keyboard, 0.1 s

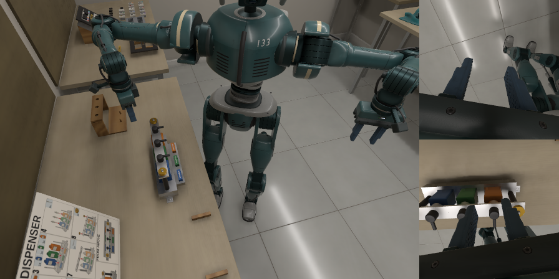R -294 607 671, 1 100 0, -42 0 91, 34. L 459 576 516, 0 100 1, -97 0 26, 46. Base. Camera 1687, -1 74 67, 100 2 0

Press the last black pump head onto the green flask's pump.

R> a10 r9 w14 q5
